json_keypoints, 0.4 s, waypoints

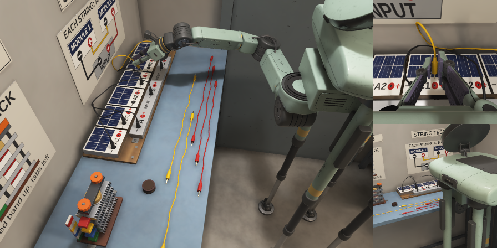R 830 -274 110, 81 -6 -58, -7 -100 0, 11. Camera 499 699 806, 8 -67 -74, -99 -12 -1
{"arm": {"points": [732.3, -267.7, 179.6, 830.8, -258.8, 109.9, 828.6, -290.1, 109.8]}}

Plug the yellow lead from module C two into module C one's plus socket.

{"arm": {"points": [732.2, -268.6, 168.1, 830.8, -260.6, 98.8, 828.9, -288.8, 98.7]}}
